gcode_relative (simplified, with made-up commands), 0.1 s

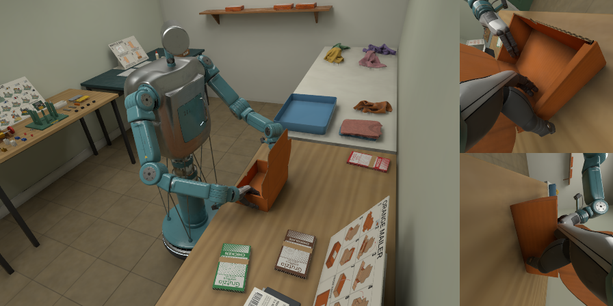R 561 -201 787, 63 18 -75, -14 98 11, 4, tips 17 38 123, 22 57 124, 4 57 125. L 581 20 791, 32 22 -92, -5 98 21, 77, tips 16 0 124, 21 -92 125, 4 -91 125. Base. Camera 978 -1041 1686, -44 71 -55, 87 48 -9

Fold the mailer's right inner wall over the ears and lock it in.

T1 G91 G1 X0.6 Y0.5 Z-0.1 A0.0 B0.0 C0.0 S0.5
T2 G91 G1 X0.1 Y-0.1 Z-0.4 A0.0 B0.0 C0.0 S75.7
